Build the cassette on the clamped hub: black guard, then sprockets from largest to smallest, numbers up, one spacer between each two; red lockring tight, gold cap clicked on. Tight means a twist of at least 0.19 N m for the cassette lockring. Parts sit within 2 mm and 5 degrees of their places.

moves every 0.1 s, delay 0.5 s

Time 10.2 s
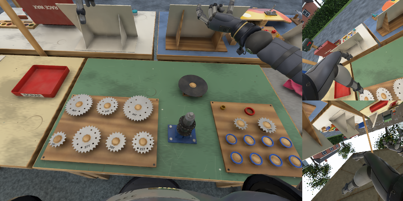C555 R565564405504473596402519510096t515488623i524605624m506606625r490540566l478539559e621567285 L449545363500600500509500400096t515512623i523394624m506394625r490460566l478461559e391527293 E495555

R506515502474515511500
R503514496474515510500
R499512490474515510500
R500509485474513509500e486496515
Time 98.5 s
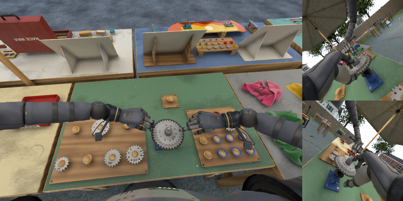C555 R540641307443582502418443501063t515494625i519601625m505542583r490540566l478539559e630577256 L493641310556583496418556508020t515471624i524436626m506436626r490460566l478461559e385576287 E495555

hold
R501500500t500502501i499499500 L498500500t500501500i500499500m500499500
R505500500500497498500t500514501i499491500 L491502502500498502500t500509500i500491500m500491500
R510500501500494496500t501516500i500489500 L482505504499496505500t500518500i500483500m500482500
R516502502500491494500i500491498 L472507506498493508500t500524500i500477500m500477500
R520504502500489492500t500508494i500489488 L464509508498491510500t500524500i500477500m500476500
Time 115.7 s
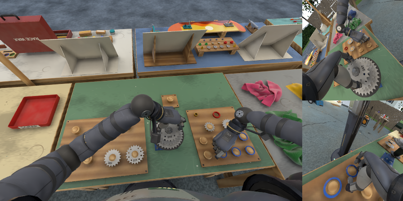C555 R586678293513597477419497442030t516516607i516578607m506544574r490540566l478539559e624584267 L517638309501600501402501478075t515499625i524411626m506408625r490457556l478458551e427620273 E495555

Rt500503499m500500497r500500497l501500498 L500507500
R500499500t500504499m500500497l501500497 L500507500
Ri500495499m500500497r500500497 L500507500
R500499501t500505499m500500497l500500498 L500505500t501487501i500506500m500507500
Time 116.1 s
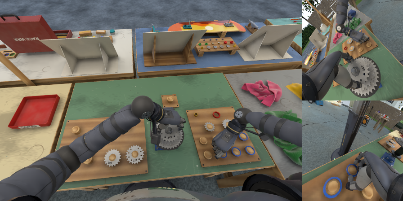C555 R586678292513597477419497442025t517519607i516574608m506544574r490540566l478539559e624584267 L517640309501600501402501478075t515499625i524411626m506408625r490457556l478458551e427621272 E495555

R500498501i501494498m500500497r500501498l500501498 L500503500
Rt501506499i501493498m500500497r500501498 Lt500492501i500502500m500504500r500501501l501501501
Lt500499500i500496500m500498500r500502506l500501503
Rt501508498i501492497m500500498r500501498l500501498 Lt500509499i500489500m500492500r500501506l500502504
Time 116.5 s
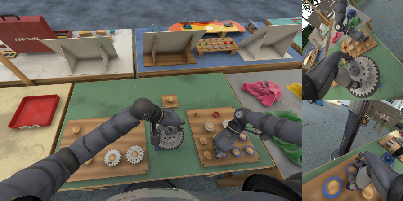C555 R586677292513597477419497442024t516520606i517574608m506544570r490540563l479539557e624584266 L517643309501600501402501478075t515499625i524411626m506408625r490457556l478458551e427622271 E495555

Lt500511499i500490500m500492500r500501504
Rt500509498i501491497m500501498r500501498l500501498 Lr500500502l500500502
Lr500500502l500500502
Rt501510498i502490497m500501498r500501498l500500498 Lr500500502
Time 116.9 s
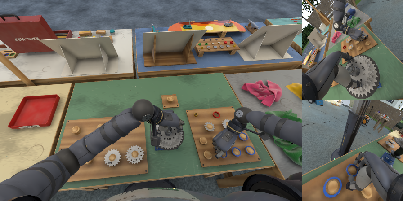C555 R586677293513597477419497442024t516520607i516574608m506544567r490541560l479540555e624584267 L517644309501600501402501478066t515494626i524414626m506411625r490458557l478459552e427622271 E495555

L499499500r500500502l501500502
L499493500t500499500
L500486500r500501501
L501479500r500501501l500500501
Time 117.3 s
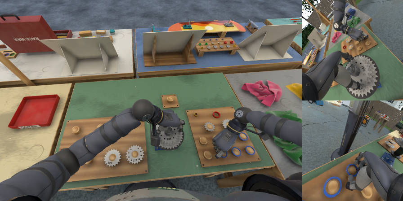C555 R586677293513597477419497442024t516520607i516574608m506545565r490542558l478541553e624584266 L517644309501600501402501478087t515505625i524402626m506403625r490459563l478460556e427622271 E495555

L500474500
L500476499l500501501
L500481499e502493511
L500489500
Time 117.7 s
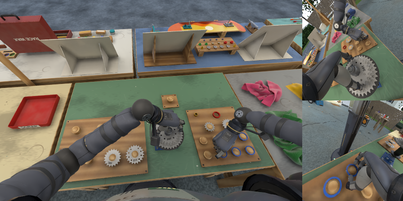C555 R586677293513597477419497442025t517520607i517574608m506545563r490543557l478541551e624584267 L517642309501600501402501478087t515504625i524402626m506403625r490459565l479460558e427621272 E495555

hold
hold
hold
R499493499t501508498i501491497m500500499r500501499l500501500 L490500496t500496500i500503500m500505500
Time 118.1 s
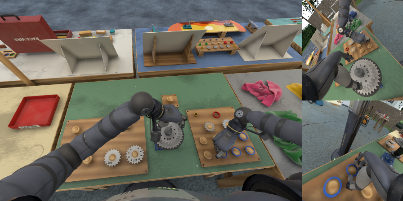C555 R586677293513597477419497442025t517520607i517574608m506545563r490543557l478541551e624584267 L517631308501600501402501478086t515504625i524402626m506402625r490460566l478461559e428619276 E495555

R499485500t500507498i500492497 L479500491
R496475501t500506498i500493497 L469500485t500496500i500503500m500505500e483512473
R489468502i501494498 L462500481500499499500i500503500m500502500e486519459
R476468505500501501500t500505498 L457502480e475513459
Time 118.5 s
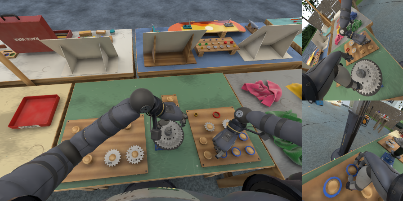C555 R586677293513597477419497442025t517520607i517574608m506545563r490543557l478541551e624584267 L517630309501600501402501478086t515504625i524402626m506402625r490460566l478461559e429618277 E495555

R464471507t500505499i501495498 L455507480500498500500t500496500i499500500m500502500e463502464
R459473510 L458516481t500499500i500501500m500500499
R458475511 L462525483t500497500m500502500l501500500
R457475510 L470534487500499500500t500501500m500499500
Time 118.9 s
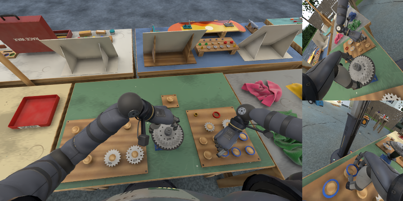C555 R582665294513597477419497442025t517520607i516574608m507545562r490543556l478542551e627579265 L502630302502600501403502477076t515499625i524407626m506408625r490460566l478461559e421623266 E495555

R458475509t500504499 L479541490500498500500
R459475509500500501500 L485541493
R459475510m500500501 L489537495500499500500
R458476510e480508526 L492532497500499500500
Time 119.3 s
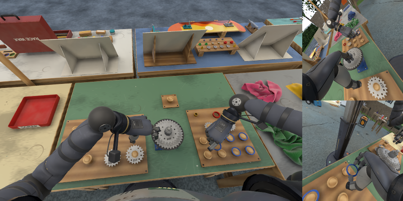C555 R567655297512597477418496442025t517520607i517574608m507545562r490543556l478542551e625580270 L486637294502600501403502476073t515497625i524408626m506409625r490460566l478461559e404622248 E495555

R457477510e477507528 L495526498
R459480510 L497518499
R462484509500500501500 L499512499
R466490508
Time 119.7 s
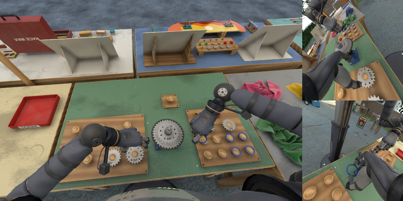C555 R545642302511597477418496442025t517520607i517574608m507545563r490543556l478542551e618585279 L478656291502600501404503473074t515498625i524408626m506408625r490460566l479461559e397620234 E495555

R471496506 L501501500
R477502505
R483506504
R489511503
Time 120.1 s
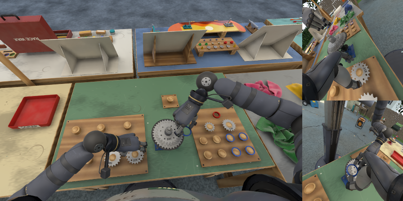C555 R529634305511597477419496442025t517520607i517574608m506545563r490543556l478542551e607589291 L477663290502600501404502473074t515498625i524408626m506408625r490460566l479461559e397620230 E495555

R493514501
R496513500
R499510500
R501506500
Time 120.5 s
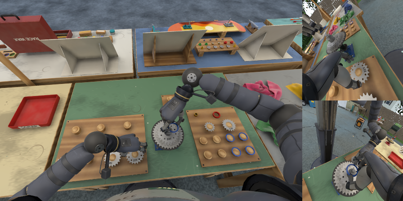C555 R518635308511597477419495442025t517520607i517574608m506545563r490543556l478542551e599592296 L477664290502600501404503473074t515498625i524408626m506408625r490460566l479461559e397620230 E495555

hold
R500500500
hold
hold
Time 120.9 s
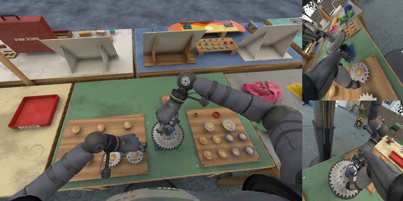C555 R516640308511597477419495442025t517520607i517574608m506545563r490543556l478542551e596594296 L477664290502600501404503473074t515498625i524408626m506408625r490460566l479461559e397620230 E495555

R500501500
R499502500
R499503499
R500504499
R500505500
R500505500 L500501500
R500504500 L500506500e498499501
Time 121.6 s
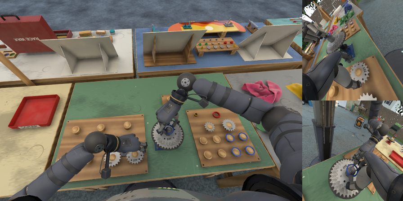C555 R517641308510597477419495442025t517520607i517574608m506545563r490543556l478542551e596595296 L477664290502600501404503473074t515498625i524408626m506408625r490460566l479461559e397620230 E495555

R500503500 L500510500
R500502500 L499513501
R500502500 L500513501500499500500
R500502500 L500511500
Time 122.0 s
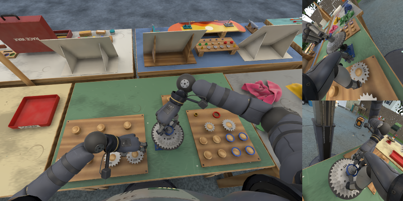C555 R516643308510597477419495442025t517520607i517574608m506545563r490543556l478542551e596595296 L477664290502600501404503473074t515498625i524408626m506408625r490460566l479461559e397620230 E495555

R500502500 L500507500
L500504500
hold
R500500500 Li500500499
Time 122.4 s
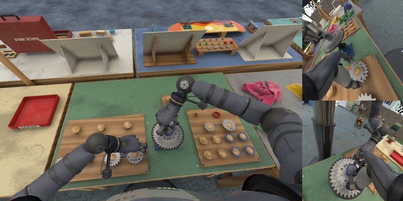C555 R516644308510597477419495442025t517520607i517574608m506545563r490543556l478542551e596596295 L477668290502600501404502473074t515498625i524408626m506408625r490460566l479461559e397620230 E495555

hold
Rt500503499i500497499 Lt500497500m500502500
Rt500501500i500499500 Lt500492501i500502501m500504500r500500498l500500499
Rt500499500i500501500 Lr500500497l500500498
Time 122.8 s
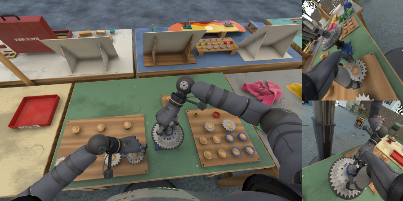C555 R516645308510597477419495442025t517520607i517574608m506545563r490543556l478542551e595596295 L477671291502600501404502472075t515499624i524408626m506408625r490460566l479461559e397621230 E495555

Rt498498500i500502500 Lt500491500i500503501m500505500l500500497
Rt499496500i500504500 Lt500492500r500499498
Ri500504500m500499504r500499502l500499501 Lr500499498l500499498
Rm500499507r500498506l501498505 Lt500492500i500502500
Rm500499507r500499504l501497504 Lt500491500i500503500m500505500r500499498
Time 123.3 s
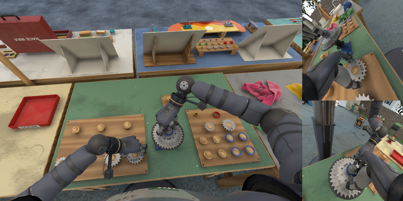C555 R516645308510597477419495442025t517519607i516574608m506545563r490543556l478542551e595596295 L477671291502600501404502472073t515498625i524408626m506409625r490460564l479461558e397621230 E495555

Rm500500505r500497504l500499504 Lt500489500m500506500l501500499
Rm500500504r500498504l500500503
R500499500r500499505 Lt501490500i500503500m500507499r500500498l500499498
R500493500i499500500l501500502 Lt501491500i500503500
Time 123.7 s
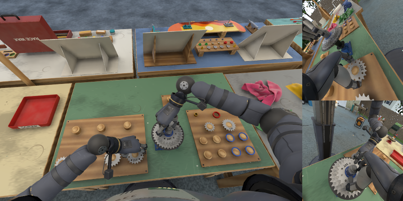C555 R516645308510597477419495442031t516516607i516578608m506544567r490542559l478541553e596596295 L477671291502600501404502472072t515497624i524410626m506409625r490459562l478460555e397621230 E495555

R500485500 Lt501490500i499504500m500507499r500499498
R500478500 L499501500t501489500m500508499r500499498l500500499
R500473500l500499501e504487507 Lt501488499i500504500m500509499l500500498
R500474501e503488507 Lr500499498
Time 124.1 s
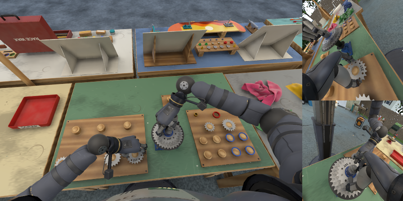C555 R516645308510597477419495442031t516516607i516578608m506544573r490540564l478540558e595596295 L477670291502600501404502472065t515491624i524412626m506410625r490458560l479460554e397621230 E495555

R500480500
R500490500 L499500499
R500497500
L500500500
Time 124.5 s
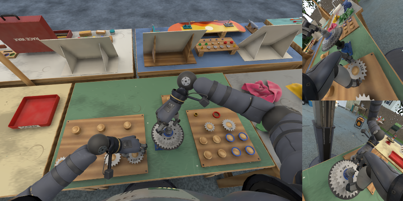C555 R516636308510597477419495442031t516516607i516578608m506544574r490540566l479539559e597592297 L477670291502600501404502472064t515491625i523413626m506410625r490458558l478459552e397621230 E495555

hold
R501500500 L500499500
R510500500 L500493500
R521501501500501500500 L500484500
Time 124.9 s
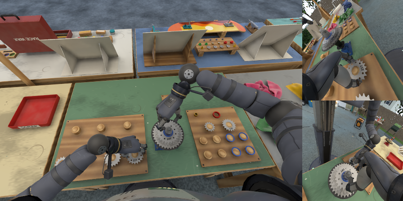C555 R517630308510597477419495442031t516516607i516578608m506544574r490540566l478539559e597590298 L477670290502600501404502472064t515491624i524414626m506410625r490457556l478459551e397620230 E495555

R532503501500502500500 L503472501
R541506501500502500500 L505463502500501500500e498498513
R545510501500502500500 L509455504e502500521
R546514502500503499500 L512451505499501500500e508504526
R545518502500503499500 L516452507e516506533
